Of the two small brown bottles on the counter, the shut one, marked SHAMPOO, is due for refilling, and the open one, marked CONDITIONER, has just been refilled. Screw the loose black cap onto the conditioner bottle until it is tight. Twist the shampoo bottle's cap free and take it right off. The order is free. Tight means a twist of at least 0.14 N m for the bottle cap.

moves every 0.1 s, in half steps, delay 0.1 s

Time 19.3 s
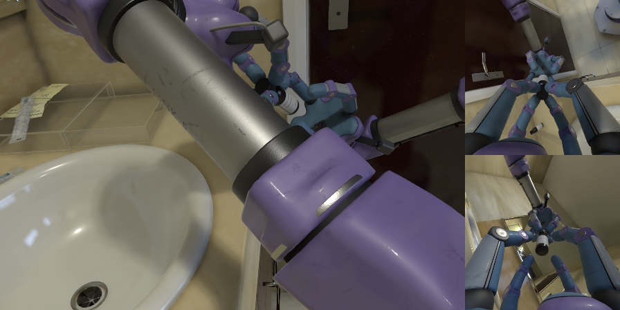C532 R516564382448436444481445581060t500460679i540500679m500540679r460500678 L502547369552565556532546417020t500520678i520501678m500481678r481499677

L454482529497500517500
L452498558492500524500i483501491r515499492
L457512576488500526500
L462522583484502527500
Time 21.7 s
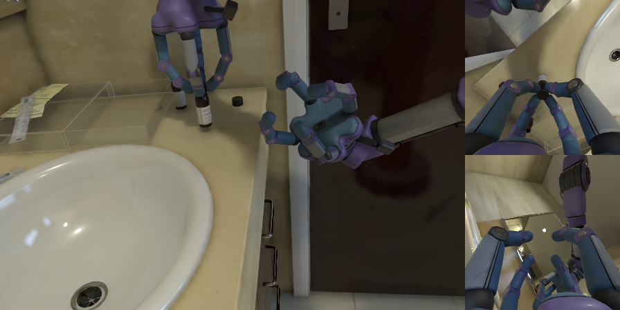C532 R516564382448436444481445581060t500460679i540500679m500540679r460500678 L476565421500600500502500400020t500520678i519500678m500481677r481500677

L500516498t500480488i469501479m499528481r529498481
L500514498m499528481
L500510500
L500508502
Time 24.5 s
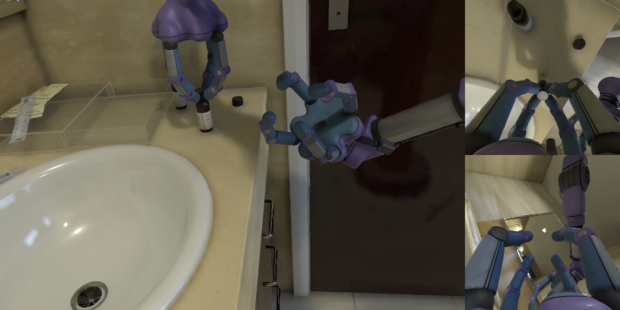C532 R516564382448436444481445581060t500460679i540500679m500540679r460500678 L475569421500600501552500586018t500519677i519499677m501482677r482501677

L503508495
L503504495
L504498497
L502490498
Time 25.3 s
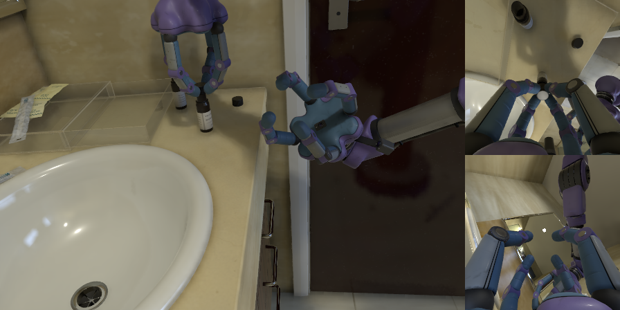C532 R516564382448436444481445581060t500460679i540500679m500540679r460500678 L476564421500600500552500586018t500519677i519499677m500482677r481501677

L500472500
L500482500
hold
hold
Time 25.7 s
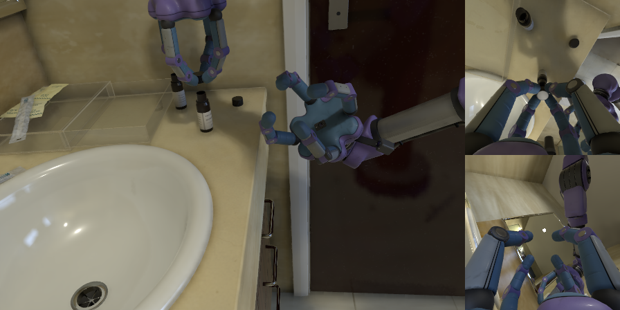C532 R516564382448436444481445581060t500460679i540500679m500540679r460500678 L476560421500600500552500586018t500519677i519499677m500482677r481501677

hold
hold
hold
hold
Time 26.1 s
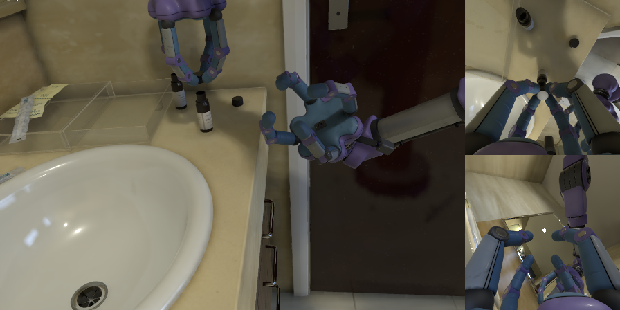C532 R516564382448436444481445581060t500460679i540500679m500540679r460500678 L476560421500600500552500586018t500519677i519499677m500482677r481501677

hold
hold
hold
L460504490500478500500
L422512480500456500500t500483490i475502484m501525485r525498484
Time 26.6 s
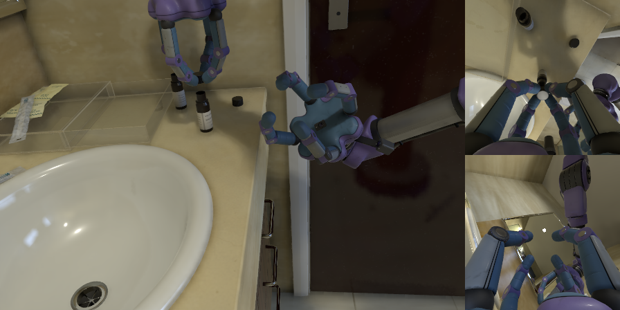C532 R516564382448436444481445581060t500460679i540500679m500540679r460500678 L473560420500600500546500589018t500519677i519499677m500482677r481501677

R498500500 L415534473500454500500t500485492i478502487m501522487r522498487
L437556475500468500500t500487492i480502488m501520488r520498488
L474574486502506502500t500488493i481501489m500519489r519498489
L502578500507544503500i482501489m500517490r517499490
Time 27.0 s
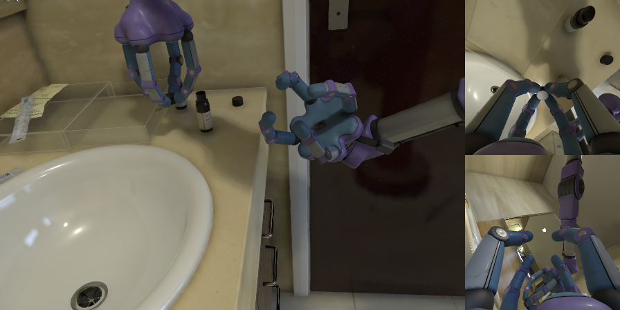C532 R516564382448436444481445581060t500460679i540500679m500540679r460500678 L460571415500600500529500596019t500520678i519500677m501481677r481501677

L519570515511560508500t500489494i482501490m500517491r516499491
L515550528518562511500i483501490m500516491
L510542523518548511500
L504536514511524506500t500490494i484501491r515499491
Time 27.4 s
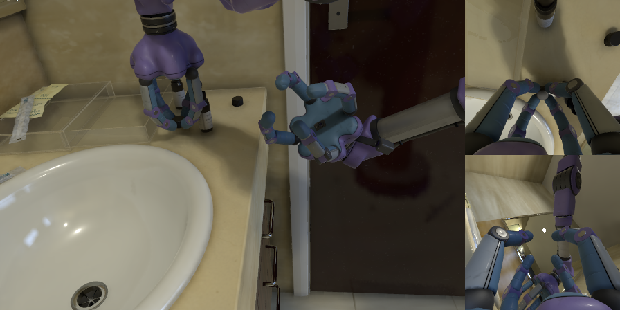C532 R516564382448436444481445581060t500460679i540500679m500540679r460500678 L463583420496599511566494575019t500520678i520500678m501481677r481501677

L501528504m500515491r515499492
L498510502
Lt500490495m499515492
hold
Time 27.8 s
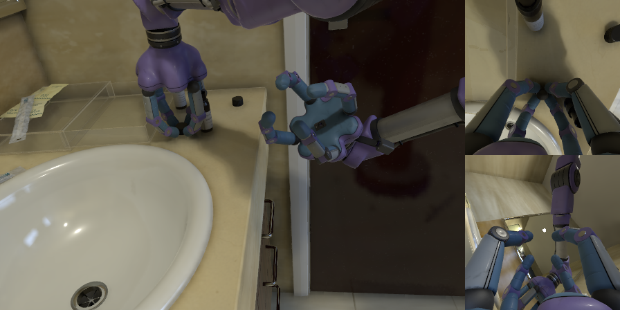C532 R516564382448436444481445581060t500460679i540500679m500540679r460500678 L463586420495599513568494573020t500520678i520500678m501481677r481501677

hold
Lt500495497i492500496m500508496r507499496
Lt500500499i499500500m500501500r501500500
Lt500502500i502500500m500498500r498500500
Lt500504500i504500500m500496500r496500500
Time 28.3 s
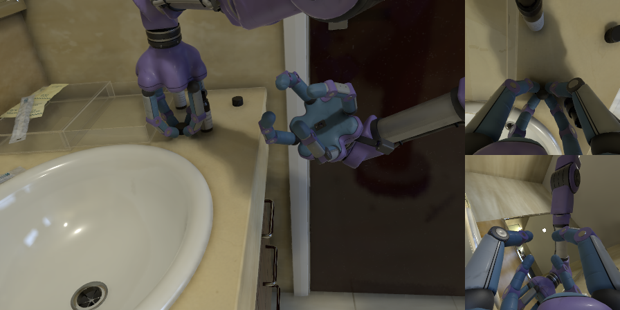C532 R516564382448436444481445581060t500460679i540500679m500540679r460500678 L463586420495599513568494573022t500522678i522500679m501480678r481501677

Lt500510500i511500499m500488500r487500500
Lt500522500i525500499m499473500r472499501
Lt500518501i520500501m499470501r469499502
Lt500511501m498473501r472499502
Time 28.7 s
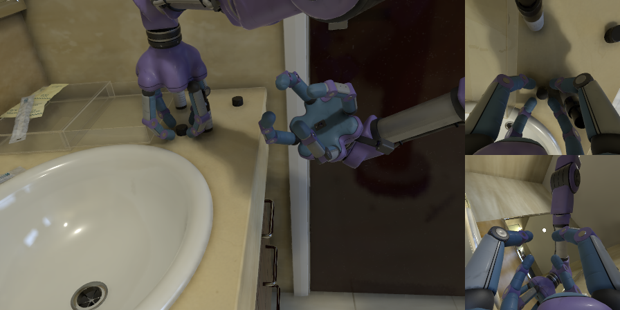C532 R516564382448436444481445581060t500460679i540500679m500540679r460500678 L463586420495599513568494573062t500541678i540501677m501460677r463500676

Lm499482500r478499502
L498506498500500500500i505499501m499489500r483499502
Li505499501m500496501r487499503
Li506498502m500501502r490499505
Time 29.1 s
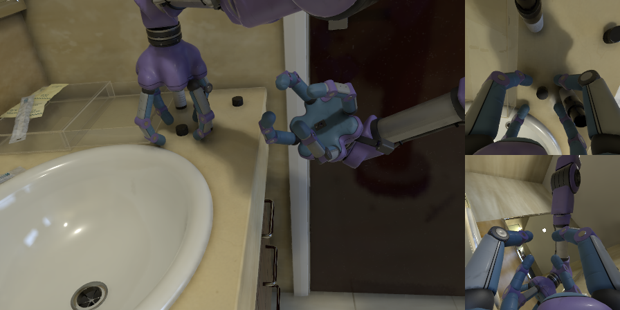C532 R516564382448436444481445581060t500460679i540500679m500540679r460500678 L463586421495599513568494573082t500544679i542501678m500443677r450500676

L500486498i506498502m500504502
L500446498i506498502m500506502r493499505
L490416502504500499500m500509500r502500502
L479406507506504499500i500500499m501509500r511501499
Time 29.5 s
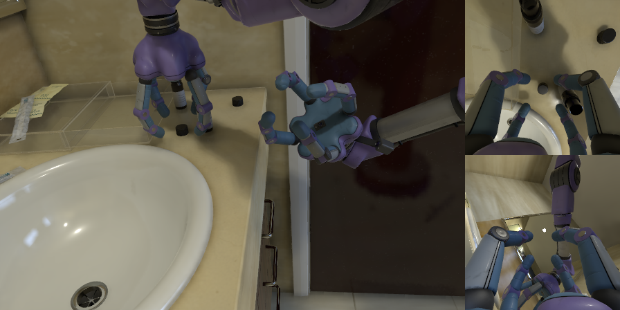C532 R516564382448436444481445581060t500460679i540500679m500540679r460500678 L462576420495599514568493573076t500544679i548499680m499449679r443499681

L485416519509506495500i498501499r512501498
L503420534515508492500i497501499
L528440548519510491500
L552470559523512490500
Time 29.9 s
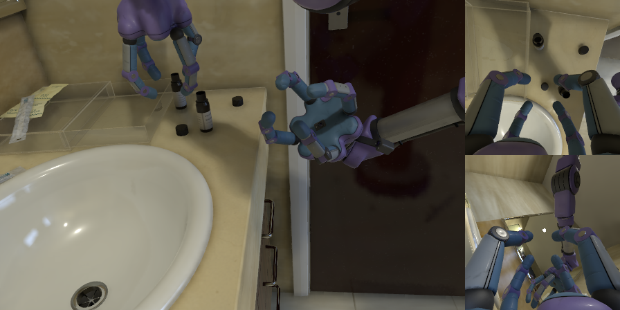C532 R516564382448436444481445581060t500460679i540500679m500540679r460500678 L463559427501597524572483567070t500544679i545500679m500455679r454500679

L564502561523516492500
L565522555523522494500
L564536549523526494500
L559544541523526494500
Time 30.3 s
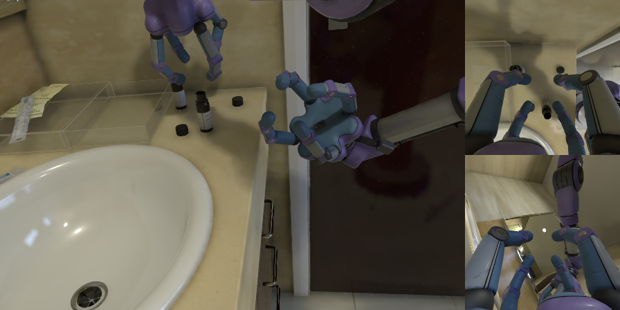C532 R516564382448436444481445581060t500460679i540500679m500540679r460500678 L477562440511591539580469551070t500544679i545500679m500455679r455500679

L558546537524526496500
L556546536524524498500
L549542531522520499500
L534530521518516499500
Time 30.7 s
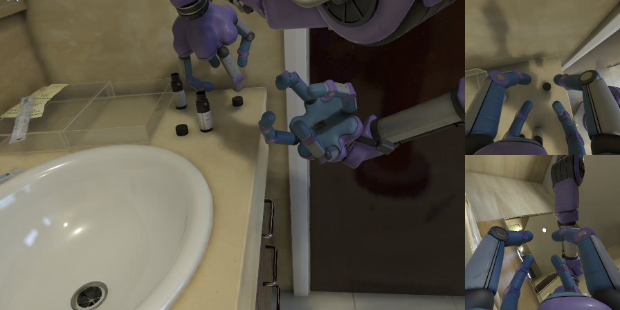C532 R516564382448436444481445581060t500460679i540500679m500540679r460500678 L490572448521584551587460531070t500544679i545500679m500455679r455500679

L520520511512510498500
L509508505
hold
hold
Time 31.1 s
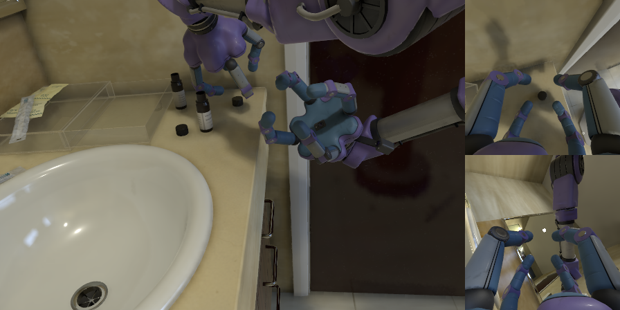C532 R516564382448436444481445581060t500460679i540500679m500540679r460500678 L493574450523581554587458525070t500544679i545500679m500455679r455500679

hold
L504520512t500488500i488500500m500513500r512500500
L507540521
L507540517t500487500i487500500m500514500r513500500
L501528508t500494500i494500500m500507500r506500500
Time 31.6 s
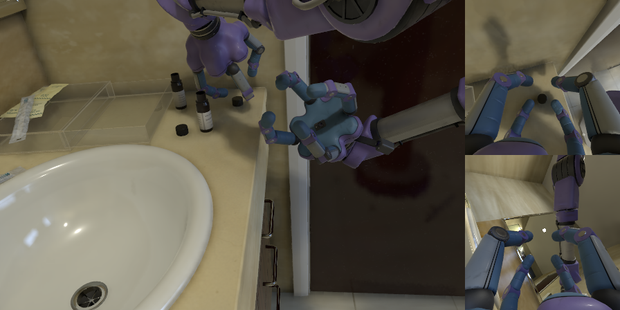C532 R516564382448436444481445581060t500460679i540500679m500540679r460500678 L494579453524581554587458524049t500534679i535500679m500466680r464500679

L498518502t500495500i494500500m500506500r506500500
L500512500t500498499i496500498m500504498r504500498
L500508500t500494497i491500496m500510495r509500496
L500506500t500499500i498500500m499501499r503499500
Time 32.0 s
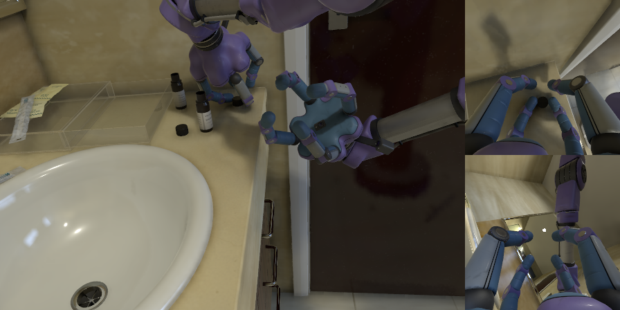C532 R516564382448436444481445581060t500460679i540500679m500540679r460500678 L494583453524581554587458525035t500527678i528500678m501473679r471501678

L500504500t500501501
L500504500m497498501
L500504500r501497500
Lm496499501r501497500
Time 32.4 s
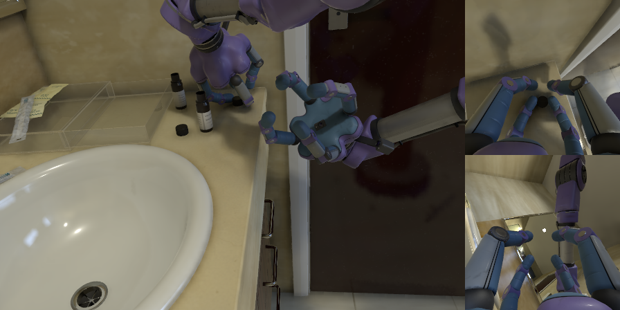C532 R516564382448436444481445581060t500460679i540500679m500540679r460500678 L494584453524581554587458525035t500527679i527500679m502473678r473502679

Lr501496500
Lm496500501
Lr501496500
Lm496501500
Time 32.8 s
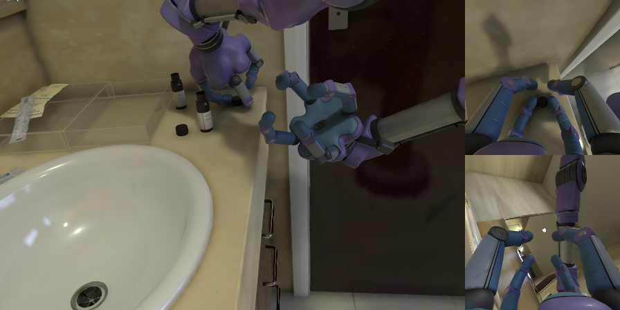C532 R516564382448436444481445581060t500460679i540500679m500540679r460500678 L494583453523581554587458525036t500527679i527500679m501472680r473501679

L502500500r501496500
L502494498
L500486498r501496499
L497478496m497502499
L497472494m497503499
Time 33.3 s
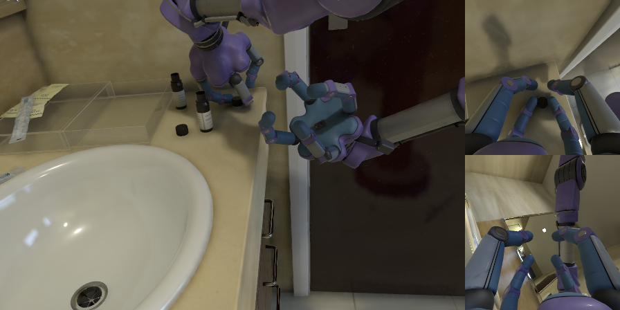C532 R516564382448436444481445581060t500460679i540500679m500540679r460500678 L493581453523581554587458525037t500527679i527500679m499470680r471499680

L499474492m497504498r503497498
L499482496r504498498
Lm498505498
Lr505498498
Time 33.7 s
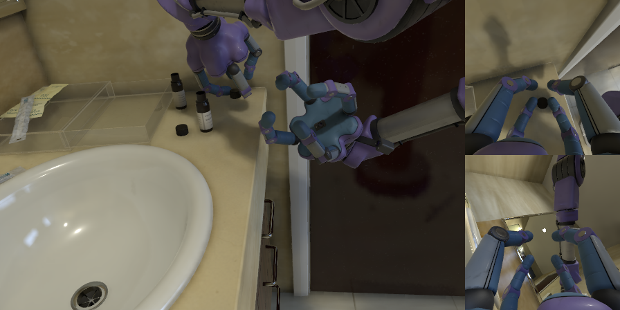C532 R516564382448436444481445581060t500460679i540500679m500540679r460500678 L493577452523581554587458525037t500527679i527500679m499471680r471499679

Lm498505498
hold
L495496497r506498498
L479472479500496500500m498505498
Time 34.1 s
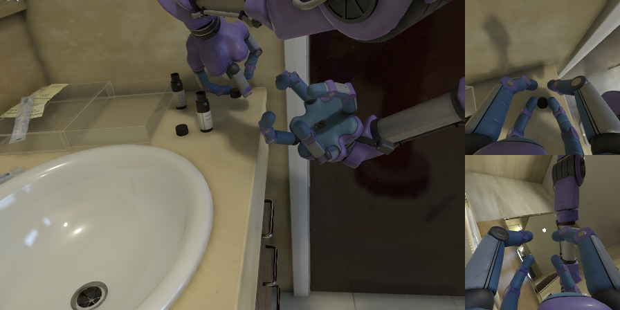C532 R516564382448436444481445581060t500460679i540500679m500540679r460500678 L493577452524581554587458525036t500527679i527500679m500471679r471500679

L461448460500490500500
L457438444500486500500
L460438437500486500500m497506497
L465444431500486500500
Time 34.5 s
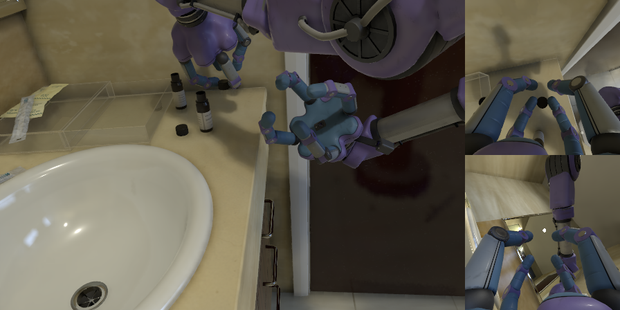C532 R516564382448436444481445581060t500460679i540500679m500540679r460500678 L485566443519581556585459531036t500527679i527500679m501472679r472500679

L466452422498486498500r505497498
L469470416498486498500
L470490412500486500500
L476518411500488500500
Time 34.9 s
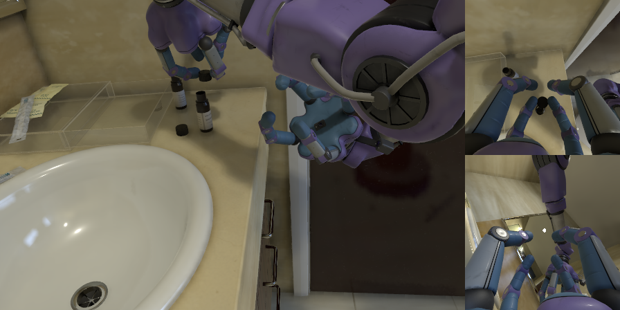C532 R516564382448436444481445581060t500460679i540500679m500540679r460500678 L478557425512581558582459541035t500527679i527500679m501473679r472501679

L481542416500492498500
L487566433500494498500m496505498
L493580453498496498500
L499584482r506496498
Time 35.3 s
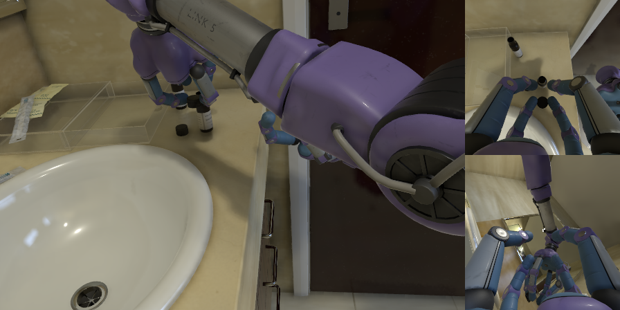C532 R516564382448436444481445581060t500460679i540500679m500540679r460500678 L474567409509581559579458546035t500527679i527500679m501473679r472501679

L504578510500498500500
L502560514
L503542506
L500522502
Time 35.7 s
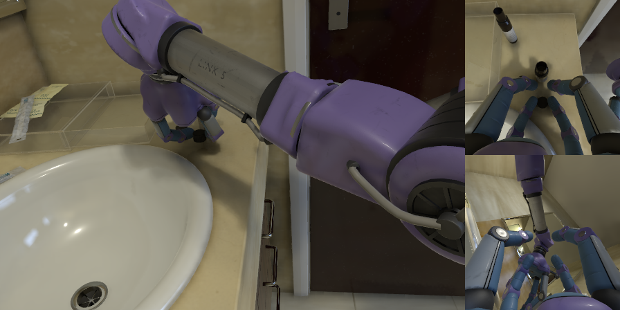C532 R516564382448436444481445581060t500460679i540500679m500540679r460500678 L474582410509581558578458546035t500527679i527500679m501473679r472501679

Lm495505498
L500502500m495505499
Lr504495498
hold
